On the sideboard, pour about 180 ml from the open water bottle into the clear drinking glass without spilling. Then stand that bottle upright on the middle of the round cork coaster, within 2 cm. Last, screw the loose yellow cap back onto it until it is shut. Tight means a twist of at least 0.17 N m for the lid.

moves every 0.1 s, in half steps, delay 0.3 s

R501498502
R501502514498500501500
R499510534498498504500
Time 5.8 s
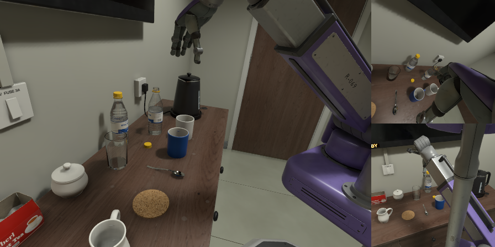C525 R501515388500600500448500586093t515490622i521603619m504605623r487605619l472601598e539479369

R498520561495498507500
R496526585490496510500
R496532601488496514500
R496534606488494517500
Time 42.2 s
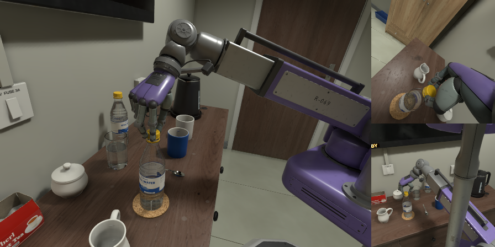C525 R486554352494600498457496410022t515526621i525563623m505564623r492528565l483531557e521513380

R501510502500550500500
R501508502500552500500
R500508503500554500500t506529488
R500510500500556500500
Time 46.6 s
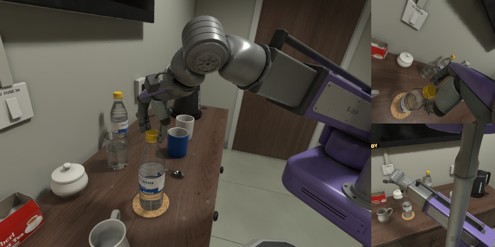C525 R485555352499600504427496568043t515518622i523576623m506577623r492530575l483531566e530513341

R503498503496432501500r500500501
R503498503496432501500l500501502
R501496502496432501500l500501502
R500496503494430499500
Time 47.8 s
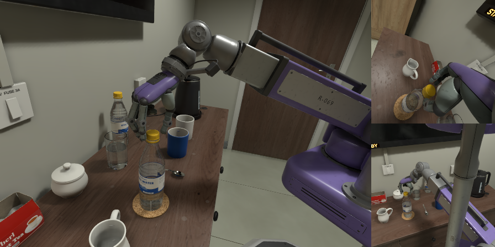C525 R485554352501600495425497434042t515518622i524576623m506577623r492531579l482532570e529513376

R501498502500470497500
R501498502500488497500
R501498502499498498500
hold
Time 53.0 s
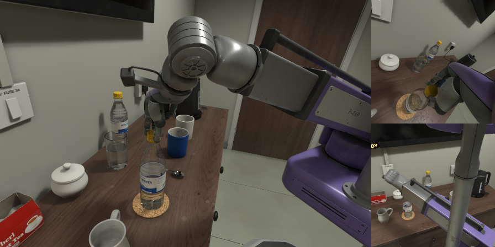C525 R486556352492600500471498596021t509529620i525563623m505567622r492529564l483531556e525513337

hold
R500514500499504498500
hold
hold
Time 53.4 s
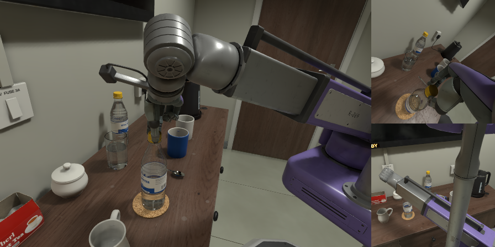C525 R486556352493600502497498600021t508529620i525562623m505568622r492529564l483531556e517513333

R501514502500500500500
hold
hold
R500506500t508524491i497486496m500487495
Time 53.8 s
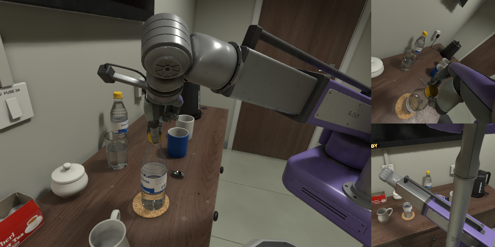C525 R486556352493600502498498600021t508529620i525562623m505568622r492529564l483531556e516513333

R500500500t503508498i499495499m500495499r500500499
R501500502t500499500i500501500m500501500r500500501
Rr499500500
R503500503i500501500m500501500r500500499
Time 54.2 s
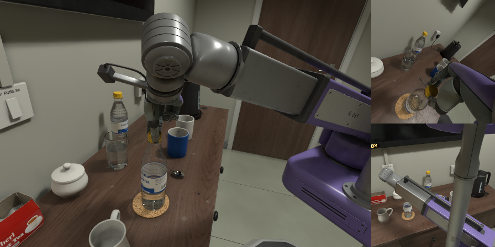C525 R486556352493600502498498600021t508529620i525562623m506568622r492529564l483531556e516513333

R501496502t500500499i500501500m500501500r500500499
R503484503t500498500i500503500m500503500
R508468504t503494501i500509500m500507500r500500503l500499504
R525454506500496500500t505490502i499512500m500510500r500499505l499500505
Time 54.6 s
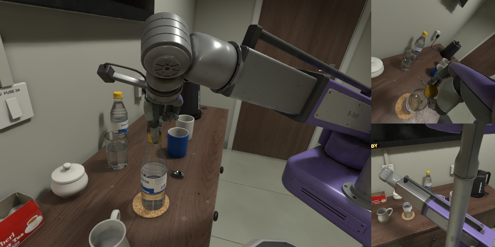C525 R486555352493600502498498600025t508527620i526565623m505570623r492529564l483531556e516513333

R543450509500490500500t506489501i499513500m501511500r499501509l499500509
R558456512500482500500t504491501i499510500m501509500r499501506l500500505
R564470515500474500500t503495500i499506500m501504500r499502507l500501509
R563480514500470500500r500501503l501500505
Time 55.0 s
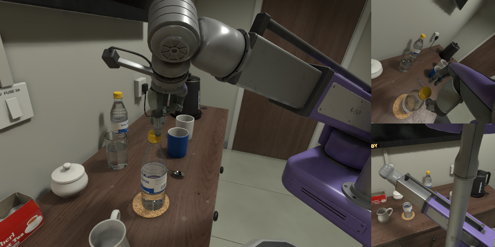C525 R489549352493600502496498600042t511519621i525575623m506578623r492528568l482531560e518508333

R558482512500472500500t501499500m500498500r500501503
R550484511500478500500r500501502l500501502
R539488510500484500500
R522494505
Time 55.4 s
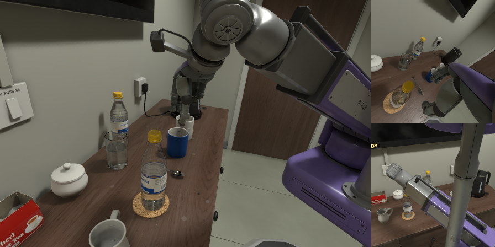C525 R501543355493600500478498598055t515513622i524582623m507584623r492530576l482531568e534503338

Rl500501502
hold
hold
hold
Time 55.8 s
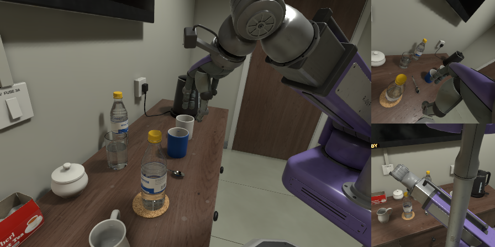C525 R508541356492600500469498595055t515513622i524582623m507582623r492531578l482532569e545502341

hold
hold
hold
hold
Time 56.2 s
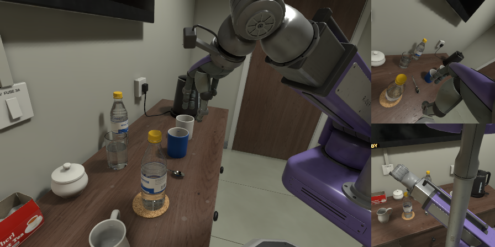C525 R508541356493600500469498595055t515513622i524582623m506582623r492531578l482532570e545502341

hold
hold
hold
hold
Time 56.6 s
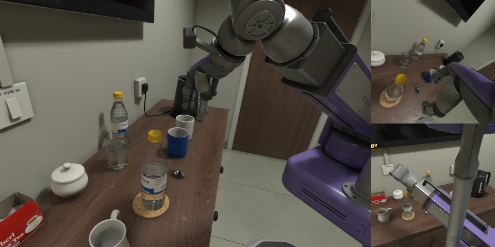C525 R508541356493600500469498595055t515513622i524582623m506582623r492531578l482532570e545502341

hold
hold
hold
hold
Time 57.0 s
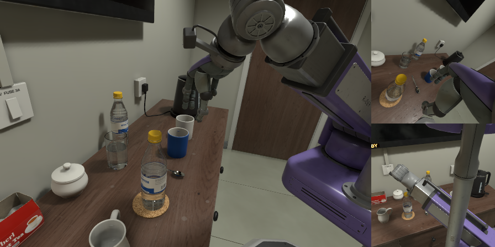C525 R508541356493600500469498595055t515513622i524582623m506582623r492531578l482532570e545502341

hold
hold
hold
hold
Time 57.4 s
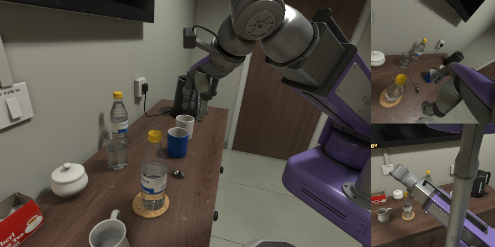C525 R508541356493600500469498595055t515513622i524582623m506582623r492531578l482532570e545502341

done
